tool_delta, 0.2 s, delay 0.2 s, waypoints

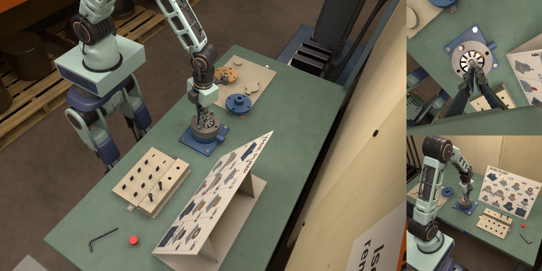R 28 823 729, 0 100 0, 65 0 -76, 5. Base. Camera 924, 3 78 62, 100 -4 0

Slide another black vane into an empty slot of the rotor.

R500500496500501500508 B499500500
